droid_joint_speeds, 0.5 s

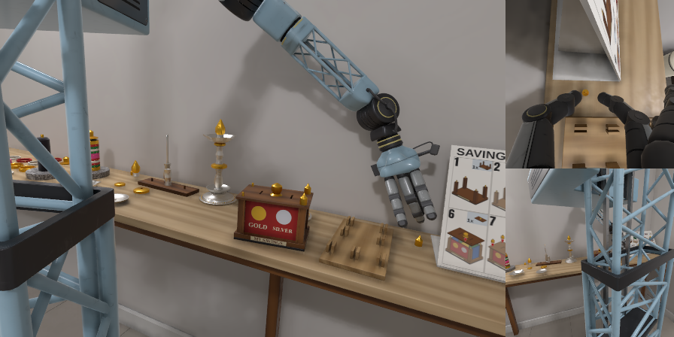R joints 22 88 -49 76 46 28 133, 467 -700 91, -26 -42 -87, -92 38 9, 28, tips 0 -27 176, 30 125 157, 0 25 178, -30 125 157. Torso joints 786. Base. Camera -333 -328 363, 97 7 -23, 9 -99 6

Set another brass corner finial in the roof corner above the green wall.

[0.03, 0.16, -0.09, -0.19, 0.00, 0.12, 0.24, 0.82, 0.000, 0.000, 0.000, 0.000, 0.000, 0.000, 0.000, 0.000, 0.000, 0.000, 0.000, 0.000, 0.000, 0.000, 0.000, 0.000]
